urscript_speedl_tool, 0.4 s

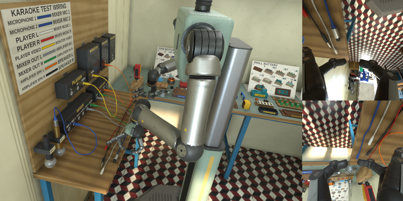R 41 727 1374, -10 91 41, -100 -8 -6, 20, tips 0 -20 129, 23 101 130, 0 18 130, -23 102 129. L -45 729 797, -23 90 -37, 95 12 -30, 28, tips 0 24 129, 23 -100 131, 0 -22 130, -23 -102 129. Base. Camera 821, 4 48 88, 100 -9 0

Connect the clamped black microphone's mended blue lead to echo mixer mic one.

speedl(in_tool([-0.006, -0.002, 0.007, 0.00, 0.01, 0.00]), a=5) # right
rq_move(215) # right
set_thumb([0.000, 0.000, 0.000]) # right
set_index([0.000, 0.000, 0.000]) # right
set_middle([0.000, 0.000, 0.000]) # right
set_ring([0.000, 0.000, 0.000]) # right
speedl(in_tool([0.007, -0.002, -0.003, 0.00, -0.01, 0.00]), a=5) # left
rq_move(198) # left
set_thumb([0.000, 0.000, 0.000]) # left
set_index([0.000, 0.000, 0.000]) # left
set_middle([0.000, 0.000, 0.000]) # left
set_ring([0.000, 0.000, 0.000]) # left
set_base([-0.010, -0.095, -0.139])
